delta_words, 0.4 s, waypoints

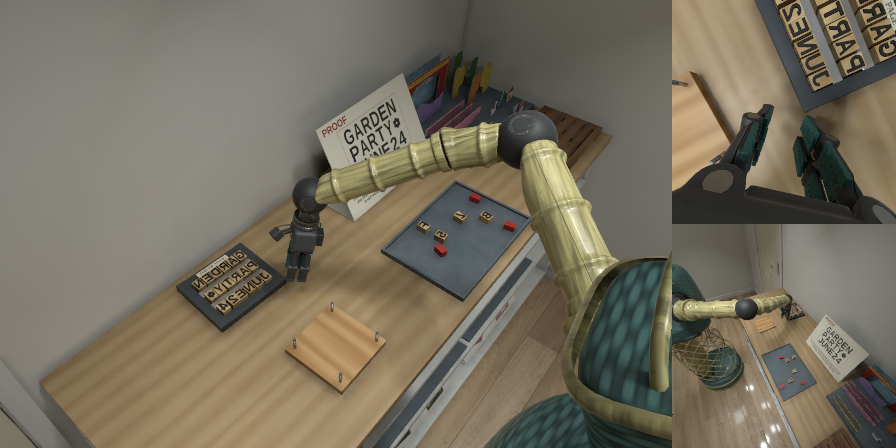R -96 1062 898, -19 97 -14, -10 12 99, 38. Base. Camera 1149, 0 71 71, 100 -1 0

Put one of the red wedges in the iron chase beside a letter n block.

R right 122 down 3 away 54 tipaway 2 cw 26 tipright 7
